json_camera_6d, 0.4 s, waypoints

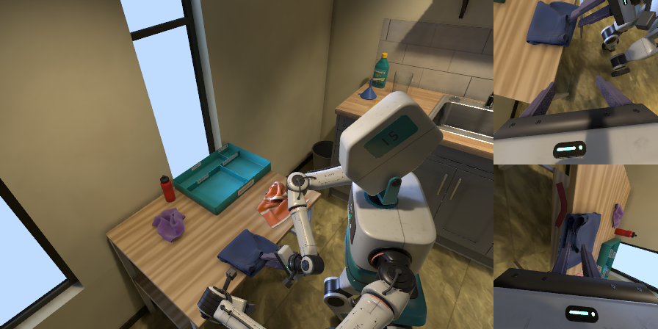R 82 391 1219, -54 20 82, -52 -84 -14, 26. L -35 472 1017, 22 42 88, 94 16 -31, 100. Base. Camera 1132, -7 -78 -62
{"right": {"position": [0.082, 0.391, 1.219], "rotation": [-0.659, 0.501, -0.561, -0.519, -0.842, -0.143], "gripper": 0.026}, "left": {"position": [-0.035, 0.472, 1.017], "rotation": [0.272, -0.893, 0.359, 0.937, 0.160, -0.311], "gripper": 0.100}, "base": [0.000, 0.000, 0.000]}

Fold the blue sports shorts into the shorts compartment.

{"right": {"position": [0.088, 0.389, 1.214], "rotation": [-0.659, 0.498, -0.564, -0.518, -0.844, -0.140], "gripper": 0.026}, "left": {"position": [-0.035, 0.473, 1.017], "rotation": [0.272, -0.893, 0.359, 0.937, 0.160, -0.311], "gripper": 0.100}, "base": [0.001, 0.000, 0.000]}
